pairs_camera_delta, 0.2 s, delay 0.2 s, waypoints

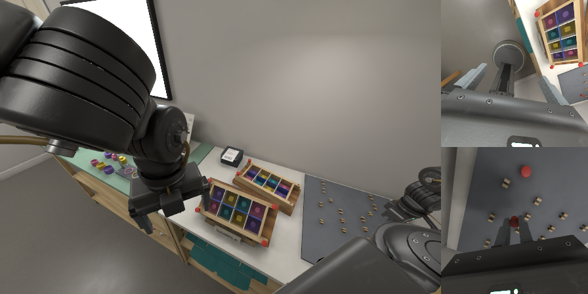R 665 319 593, 0 80 60, -97 16 -20, 18. L -90 146 316, 0 80 60, 91 -24 32, 110. Base. Camera 1547, 0 -80 -60

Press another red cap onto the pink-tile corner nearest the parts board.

R: position x=-80 y=-58 z=+44 rotation rx=-0.1 ry=-12.0 rz=-9.0 grip=-17 | L: position x=+1 y=-1 z=+1 | base forward=+0 left=+0 turn_left=+0.0
